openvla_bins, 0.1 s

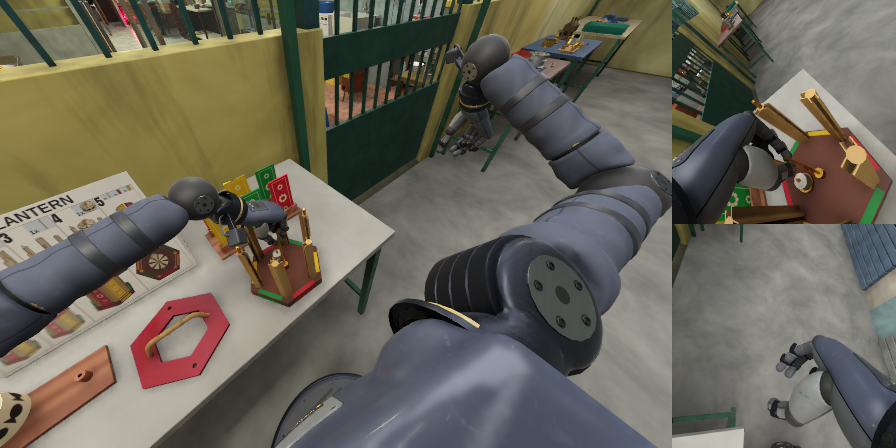R 303 -201 601, -29 56 77, 93 -4 38, 36, tips 15 21 124, 24 72 125, 6 72 125, -10 40 66, -21 39 60. L -147 39 562, 2 65 76, -75 51 -42, 0, tips 15 -38 124, 17 -56 125, 6 -43 71, -10 -40 63, -21 -40 57. Base. Camera 596, 0 -66 -75

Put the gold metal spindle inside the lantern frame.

128 128 128 128 128 128 97 128 128 128 128 128 128 128 128 128 128 128 128 128 128 128 128 130 129 128 128 128 0 128 128 128 128 128 128 128 128 128 128 128 128 128 128 128 128 128 128
